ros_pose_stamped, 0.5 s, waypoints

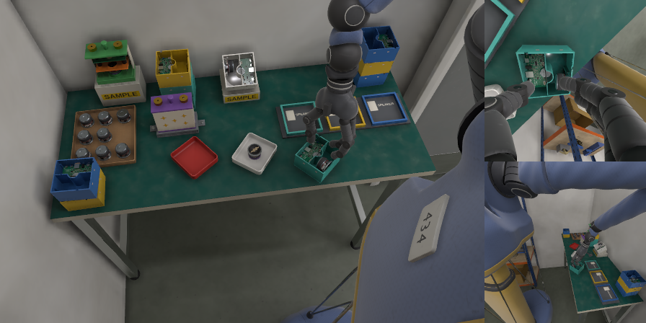R 226 -496 108, -10 30 -95, -88 42 22, 52, tips 0 -62 177, 15 0 170, -15 26 178. Base. Camera 286 126 980, 15 -50 -85, -96 -27 -1
pose: {position: {x: 0.2261, y: -0.4958, z: 0.1080}, orientation: {x: -0.515, y: 0.842, z: 0.155, w: 0.037}}
gripper: {position: 0.0523}
thumb: {thumb_x: 0.0000, thumb_y: -0.0616, thumb_z: 0.1766}
index: {index_x: 0.0152, index_y: 0.0001, index_z: 0.1705}
middle: {middle_x: -0.0152, middle_y: 0.0263, middle_z: 0.1780}
base: {forward: 0.0000, left: 0.0000, turn_left: 0.000}

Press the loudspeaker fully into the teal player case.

pose: {position: {x: 0.2115, y: -0.5124, z: 0.1066}, orientation: {x: -0.840, y: 0.538, z: 0.051, w: 0.044}}
gripper: {position: 0.0520}
thumb: {thumb_x: 0.0000, thumb_y: -0.0612, thumb_z: 0.1765}
index: {index_x: 0.0152, index_y: 0.0005, index_z: 0.1702}
middle: {middle_x: -0.0152, middle_y: 0.0262, middle_z: 0.1780}
base: {forward: 0.0001, left: 0.0000, turn_left: 0.000}
